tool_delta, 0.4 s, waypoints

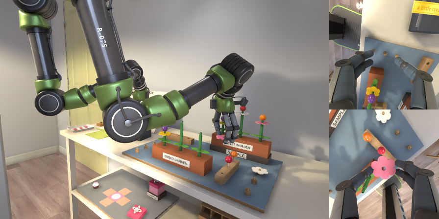R 211 190 621, 9 100 1, 21 0 -98, 46, tips 0 -32 145, 12 32 146, -12 31 147. L -117 189 882, -7 100 4, 51 0 86, 47, tips 0 33 145, 12 -31 147, -12 -32 147. Camera 1114, 0 16 99, 100 -3 0

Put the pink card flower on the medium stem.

R454438476502499488485t500504499i500497500m500497500 L500500500500500500501t500500500i500500500m500500500
